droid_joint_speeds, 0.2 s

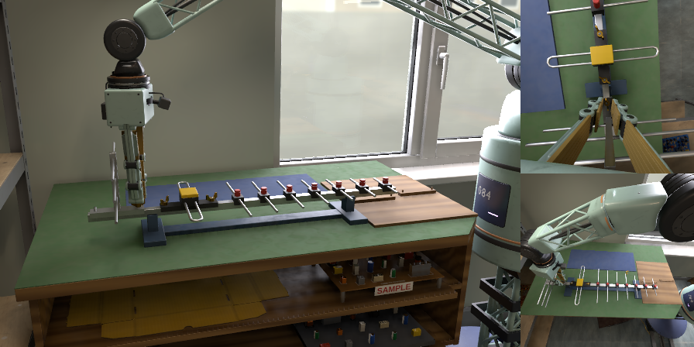R joints 3 62 59 0 60 -171, 1049 -56 914, 0 0 -100, 21 98 0, 22. Torso joints 157. Base. Camera 1041 1078 1293, -23 -93 -29, -97 24 0

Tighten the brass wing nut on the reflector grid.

[0.00, 0.02, 0.00, 0.00, -0.02, 0.00, 0.88, 0.000, 0.000, 0.000, 0.00]
